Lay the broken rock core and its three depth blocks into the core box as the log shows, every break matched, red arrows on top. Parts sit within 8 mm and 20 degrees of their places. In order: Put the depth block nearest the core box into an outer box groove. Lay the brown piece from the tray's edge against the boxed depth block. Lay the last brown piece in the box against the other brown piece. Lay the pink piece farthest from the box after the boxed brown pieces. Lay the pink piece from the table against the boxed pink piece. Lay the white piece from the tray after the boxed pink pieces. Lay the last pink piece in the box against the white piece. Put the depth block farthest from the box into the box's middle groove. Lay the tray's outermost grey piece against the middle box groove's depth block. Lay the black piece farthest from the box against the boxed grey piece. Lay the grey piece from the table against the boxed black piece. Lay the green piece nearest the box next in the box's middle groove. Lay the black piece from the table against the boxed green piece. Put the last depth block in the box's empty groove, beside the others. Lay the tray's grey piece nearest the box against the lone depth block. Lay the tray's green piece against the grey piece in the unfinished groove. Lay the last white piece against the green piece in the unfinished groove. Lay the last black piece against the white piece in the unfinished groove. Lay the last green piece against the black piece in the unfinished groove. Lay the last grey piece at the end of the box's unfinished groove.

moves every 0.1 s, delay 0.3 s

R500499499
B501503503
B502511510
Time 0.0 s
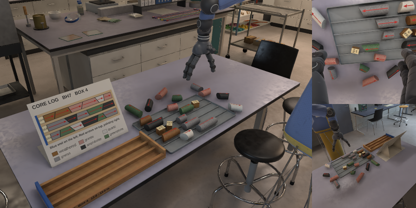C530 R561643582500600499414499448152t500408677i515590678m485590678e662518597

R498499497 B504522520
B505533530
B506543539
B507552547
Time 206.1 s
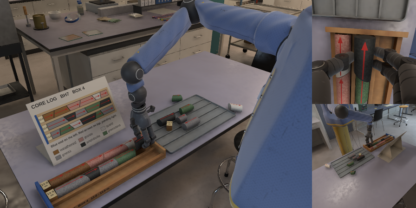C530 R486692497505599510565504424036t500470676i515528678m485528678e544557560

R501509499497500504500
R499508497
R498506497
R499502498500500501500
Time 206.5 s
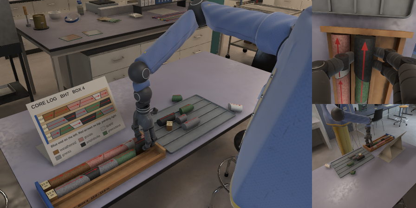C530 R486695497497600504565505424036t500470676i515528678m485528678e553561565

hold
hold
hold
R500499498t500515495i500488496m500487496
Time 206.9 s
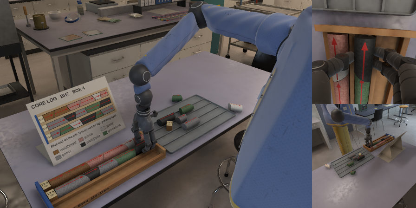C530 R486698497496600503565505424036t500470676i515528678m485528678e554563566

Rt500501500i500499500m500499500
Rt500499500i500501500m500501500
Rt500497500i500503500m500503500
Rt500497500i500503500m500503500
Rt500496500i500503500m500503500
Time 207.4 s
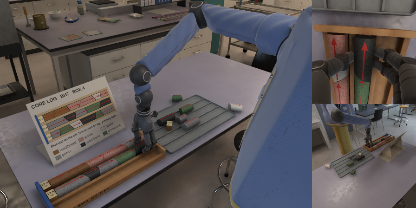C530 R486698497496600503565505424037t500469676i515529678m485529678e554564566

Rt500496500
Rt500496500
Rt500495500
hold
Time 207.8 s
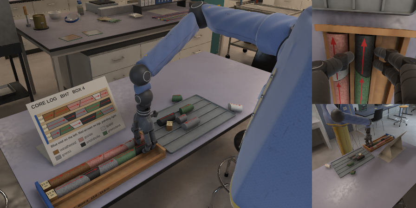C530 R486698497496600503565505424042t500467676i515532678m485532678e554564566

Rt500495501
R500497500t500495501
R500491500t500494501e502494501
R500482500e503487502
R504473505500498500500
R512468515500496499500t500502501i500501500m500502500
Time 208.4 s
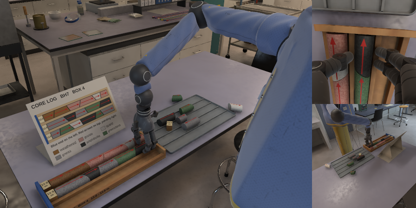C530 R486698497496600503565505424045t500466676i515533678m485533679e554564566

R523472529499489499500t500503500
R531481543499481499500e558486522
R538491552499475498500t500502500i500501500e564489521
R538496555500472497500t500501500e563493518
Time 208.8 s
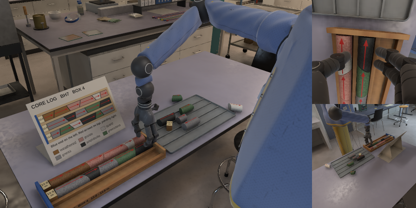C530 R488689500496600503567505426050t500461676i515533678m485533679e559557568

R537499553500472497500e560498514
R537502552500473498500e557499510
R533505546500477498500
R528509538500481498500
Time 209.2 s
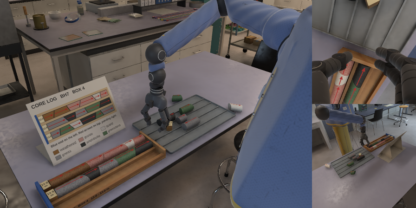C530 R502684520497600500588503452048t500464677i515534678m485535679e584551577

R520513527501486499500
R512515515501492499500
R505511506
R501505501
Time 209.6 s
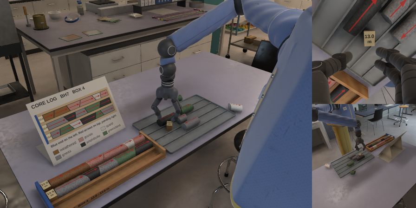C530 R516686540500600499599500484048t500464677i515534678m485535679e605552580

hold
hold
R500505499t500503500i500497500m500497500
R500512499t500505499i500496499m500495499
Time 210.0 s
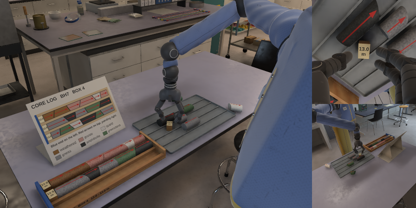C530 R519692545501600499600499491048t500464677i515534678m485535679e608554580

R500517500501500501500t500503500i500498500m500497500
R501517500t500505499i500495499m500495499
R501514500t500499500i500500501m500501500e502515501
R500510499m500501500e504515501
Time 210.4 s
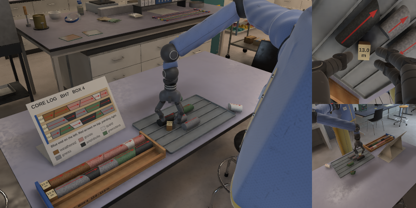C530 R519694545501600500600499491044t500466676i515532678m485533678e607555580

Ri500502500e505511501
Rt500498501
Rt500498501
R500499499
